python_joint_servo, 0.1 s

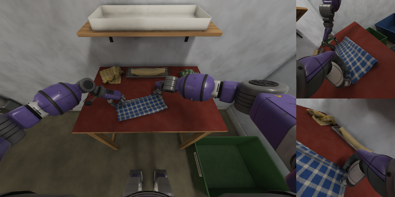R joints 75 31 -96 85 33 -47 63, 529 -71 23, 0 0 -100, 96 26 0, 29, tips 15 25 125, 21 69 125, 4 69 126, -13 69 121. L joints 51 51 -59 86 94 -53 -60, 435 190 28, 1 -3 -100, -25 97 -3, 25, tips 15 -27 124, 21 -67 126, 4 -67 125, -13 -68 121. Torso joints 522. Base. Head 0 54. Camera 97 0 568, 58 0 -81, 0 -100 0
right.servo_j([1.317, 0.537, -1.675, 1.480, 0.578, -0.814, 1.104])
right.gripper.move(0.029)
right.move_thumb(0.015, 0.025, 0.125)
right.move_index(0.021, 0.069, 0.125)
right.move_middle(0.004, 0.069, 0.126)
right.move_ring(-0.013, 0.069, 0.121)
left.servo_j([0.888, 0.882, -1.033, 1.500, 1.648, -0.926, -1.048])
left.gripper.move(0.025)
left.move_thumb(0.015, -0.027, 0.124)
left.move_index(0.021, -0.067, 0.126)
left.move_middle(0.004, -0.067, 0.125)
left.move_ring(-0.013, -0.068, 0.121)
torso.move(0.522)
base.move(0.000, 0.000, 0.000)
head.move(-0.001, 0.949)

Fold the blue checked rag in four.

right.servo_j([1.330, 0.553, -1.669, 1.512, 0.589, -0.835, 1.100])
right.move_ring(-0.013, 0.069, 0.122)
left.servo_j([0.900, 0.893, -1.028, 1.522, 1.646, -0.939, -1.026])
left.gripper.move(0.026)
left.move_index(0.021, -0.068, 0.126)
head.move(-0.002, 0.947)
